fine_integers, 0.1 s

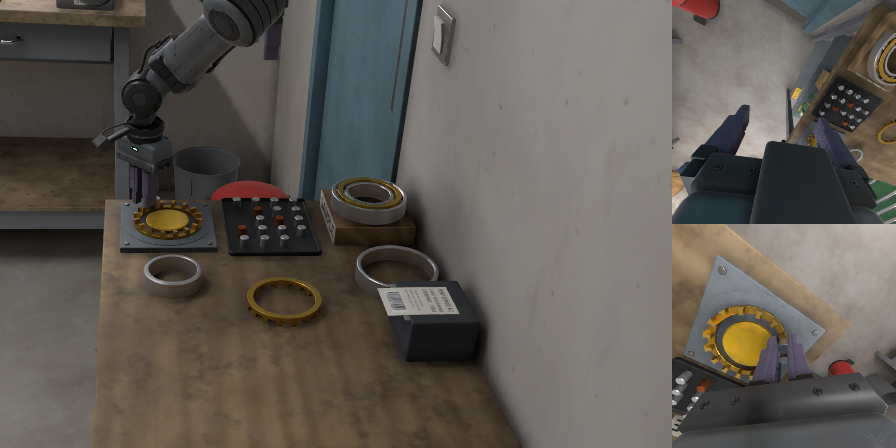R 183 -191 897, 0 0 -100, -50 87 0, 15. L 463 -30 1123, 0 0 -100, 0 -100 0, 94. Base. Camera -242 -1711 1726, 42 77 -48, 90 -43 10
18329,-19141,89660,-8144,30322,-45,1507,46259,-3032,112324,31415,4,5,9400,0,0,0

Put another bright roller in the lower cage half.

18329,-19142,89260,-8131,30320,-33,1305,46233,-3026,112296,31415,3,0,9400,-2,13,1
